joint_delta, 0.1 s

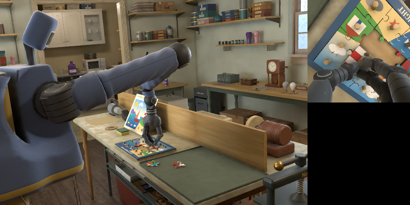R joints 105 12 -116 100 -64 11 59, 726 66 48, 0 1 -100, -47 88 1, 0, tips 0 -11 177, 15 16 178, -15 6 177. Torso joints 641. Base. Camera -372 -1386 656, 60 78 -20, 78 -62 -8

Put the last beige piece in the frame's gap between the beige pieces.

R498500499500501497500500t500503499i500495498m500500500
